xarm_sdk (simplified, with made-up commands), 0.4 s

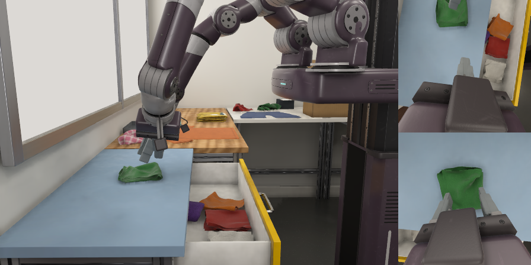R 562 -36 864, 42 8 -91, 25 -97 3, 64. L 481 199 935, 9 -60 -79, -99 -1 -11, 0. Base. Camera 376 994 1136, 1 -98 -19, -100 -1 -1
right.set_servo_cartesian([561.6, -36.0, 863.8, 177.9, -25.0, 15.5])
right.set_gripper_position(583)
left.set_servo_cartesian([481.0, 199.3, 935.4, -172.3, -37.0, -93.9])
left.set_gripper_position(0)
base.move(0.0, 0.0, 0.0)

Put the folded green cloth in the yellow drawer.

right.set_servo_cartesian([557.5, -33.4, 861.8, 179.7, -25.2, 10.3])
left.set_servo_cartesian([472.0, 210.1, 937.8, -173.0, -38.0, -94.1])
left.set_gripper_position(12)
base.move(-0.1, -0.1, 0.0)
